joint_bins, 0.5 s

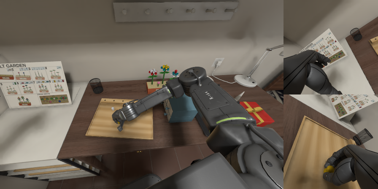R joints 84 29 -117 109 34 -46 73, 469 -10 26, 0 0 -100, 81 59 0, 9, tips 13 29 104, 21 49 105, 6 51 105, -8 34 49, -17 32 46. L joints 157 77 -134 119 88 -74 40, 459 337 353, 0 0 -100, -100 0 0, 81, tips 13 10 103, 18 -89 104, 3 -90 105, -11 -90 102, -24 -88 86. Torso joints 671. Base. Head -21 46. Camera 129 -27 592, 65 -25 -72, -35 -93 0

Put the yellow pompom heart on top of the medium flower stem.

168 159 121 132 176 143 98 0 128 128 128 128 128 128 128 128 128 128 128 128 128 128 128 128 127 128 127 129 128 128 255 128 128 128 128 128 128 128 128 128 128 128 128 128 128 128 127 128 128 128 128 128
